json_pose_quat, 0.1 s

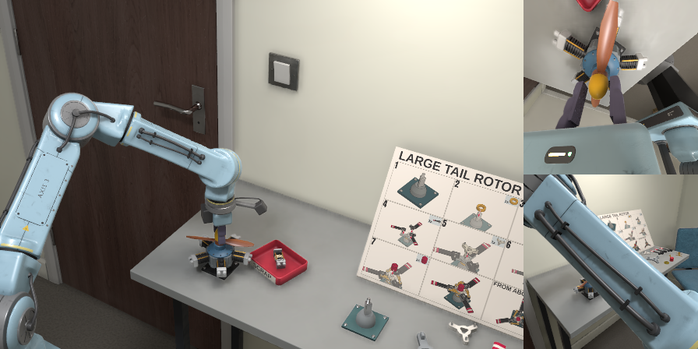R 578 -135 105, 1 0 -100, -68 -73 0, 35. Camera -462 -842 1092, 73 42 -54, 51 -86 2
{"arm": {"position": [0.578, -0.135, 0.105], "rotation": [0.001, -0.930, 0.368, -0.003], "gripper": 0.035}}

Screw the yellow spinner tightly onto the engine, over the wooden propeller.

{"arm": {"position": [0.585, -0.139, 0.105], "rotation": [0.002, -0.989, 0.146, -0.003]}}
